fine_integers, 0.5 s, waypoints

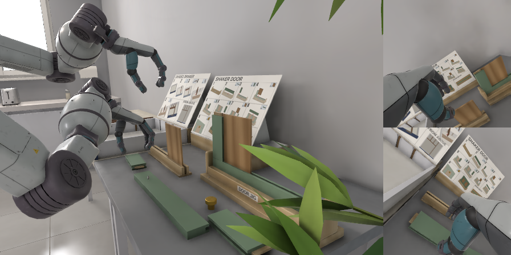R 589 214 73, 2 -16 -99, 100 -9 4, 70, tips 21 13 153, 29 103 154, 6 103 155. L 626 79 313, 26 0 -96, -96 -1 -26, 40, tips 21 -28 153, 30 -88 155, 6 -88 154. Base. Camera 347 -731 342, 45 87 -21, 88 -47 -4
58882,21381,7290,22256,20226,-1329,6959,2083,1298,15319,2937,10274,15429,559,10319,15490,62623,7903,31341,-20848,20743,-2779,3979,2138,-2773,15345,3033,-8801,15491,577,-8782,15437,0,0,0

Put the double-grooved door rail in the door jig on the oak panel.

58731,24038,6926,22297,20666,-1491,6958,2082,1302,15319,2935,10274,15431,560,10330,15494,62563,7914,31326,-20856,20749,-2773,3999,2153,-2748,15347,3030,-8808,15489,580,-8790,15433,4,-11,0
